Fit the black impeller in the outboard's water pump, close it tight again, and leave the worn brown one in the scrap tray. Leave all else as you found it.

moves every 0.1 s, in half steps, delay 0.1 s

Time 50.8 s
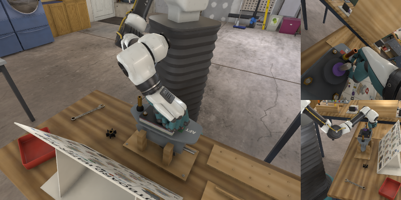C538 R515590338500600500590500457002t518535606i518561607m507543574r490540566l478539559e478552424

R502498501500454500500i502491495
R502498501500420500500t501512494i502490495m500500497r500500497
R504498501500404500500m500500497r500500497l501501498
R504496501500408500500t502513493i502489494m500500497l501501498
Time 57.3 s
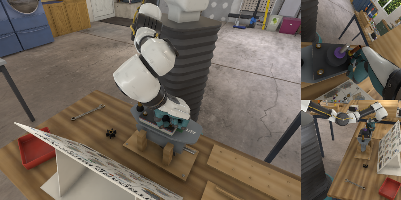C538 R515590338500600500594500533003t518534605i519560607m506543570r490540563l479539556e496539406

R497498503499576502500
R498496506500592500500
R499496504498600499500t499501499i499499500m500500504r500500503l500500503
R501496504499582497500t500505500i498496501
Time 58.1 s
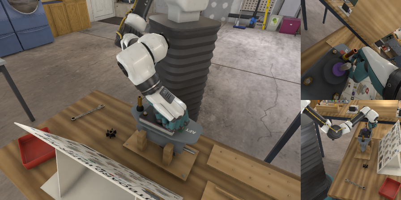C538 R515590338500600500590500457002t517535607i518560608m506543574r490540566l479539560e478552424

R502498501499432502500t502514492i502487492
R504496501500406500500i502487492m500500497r500500497l501501497
R503496503500402500500t501514493i503486492m500500497r500500497
R505496504500412500500t500511495i502488494l500500498
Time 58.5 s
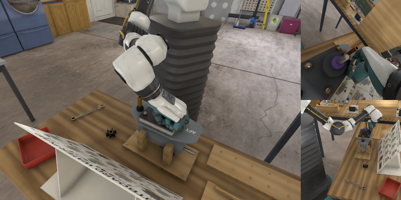C538 R515591338500600500600500498000t519536605i518560607m506543571r490540563l479540556e489545412

R504496506500438500500t500504498i501495498m500500501r500500501l500499500
R502496505500472500500t500499500i500501500l500500501
R501498504500520500500t500497500i499503499m500500502l500500502
R499498504499560502500
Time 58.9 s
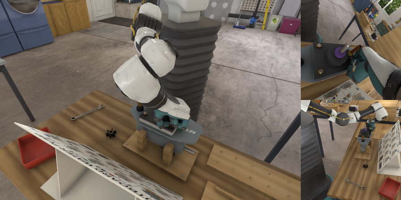C538 R515590338500600500595500532002t519535606i518560608m506543571r490540563l479540556e495539407

R496496505499584502500i500502500
R499494504500598500500
R501494504499598497500t499504501i500496501m500500503r500500503l500499503
R503496503499570497500
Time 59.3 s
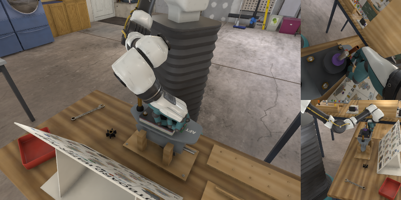C538 R515590338499600500598501478005t518533606i518563607m506543572r490540563l479539557e481550421

R503496503498534499500i500495500l500500502
R502498501500508500500t501501498i501497498m500501500
R502498501500490500500t502508495i502492495m500500498r500501498l501501498
R502498501502454501500t502514492i503488492m500500497r500500497
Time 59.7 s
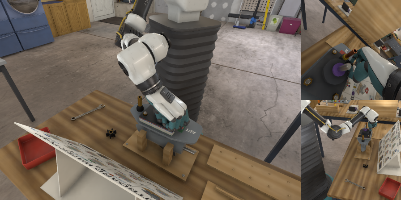C538 R515590338500600500590500457002t518535606i518560608m506543574r490540566l478539560e478552424

R502498501500418500500t501514492i502488492m500500497l501500497
R504496501500402500500t502515492i502486492m500500497r500500497
R504496501500406500500m500500497r500500497l500500498
R505496504500420500500t502509496i502491496m500500499r500500499
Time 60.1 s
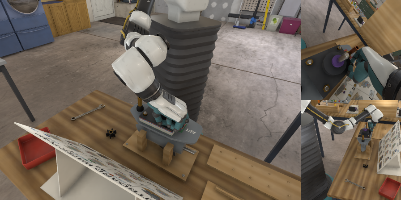C538 R515590338500600500600500497001t517536606i518560607m506543570r491540563l479539557e486546415

R503496503500450500500t500501499i500498499m500500501r500500501l500500501
Rt500498500i500502500m500500502r500500502
Rt499496502i499503500
Rt500497501i500503500
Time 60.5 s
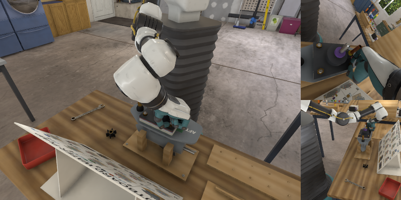C538 R515590338500600500594500533003t518534606i518561608m506543570r491540563l479539557e497538406

Rt500499500
Rt500499499i500501500m500500502r500500501l500500501
Rm500500503r500500502l500500502
Rt500498500
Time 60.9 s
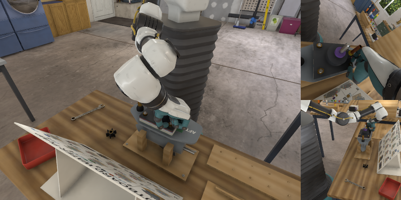C538 R515590338500600500594500533006t517532606i518563608m506543572r491540564l479539558e497538406

Rr499500502
Rm500500501
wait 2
R501496504500532500500
R499496504500564500500
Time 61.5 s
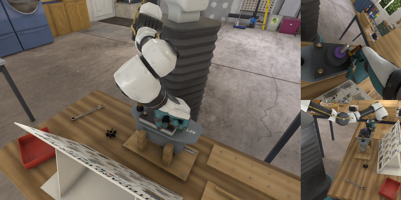C538 R515590338500600500596500528008t517530606i518563608m506543574r490540566l479539559e496539407

R496498505500588500500
R498496506498598499500
R501496504499594497500t500505500i500495500
R502494505499566497500
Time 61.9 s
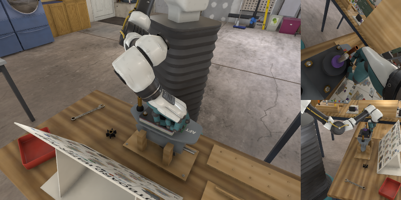C538 R514591338499600500595501469006t518531606i518563608m506543574r490540566l479539559e480550421

R504494501501530498500i500501500
Rt500500499i500499499
R502498501500486500500t501504497i502493496m500500499r500501499l500500499
R501500503500450500500t501510494i502487494m500500497r500500497l500500497
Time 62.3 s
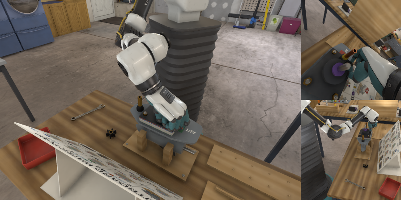C538 R515590338500600500591500459002t518534606i518560607m506543574r490540566l479539559e479551424

R502498501499416502500t502513493i503486493m500500497
R502498501499404502500t501513493m500500497r500500497
R503498503500404500500i501485492m500500497r500500497l501501498
R504498508500422500500t502507497i495492496m500500499r500500499l501500499
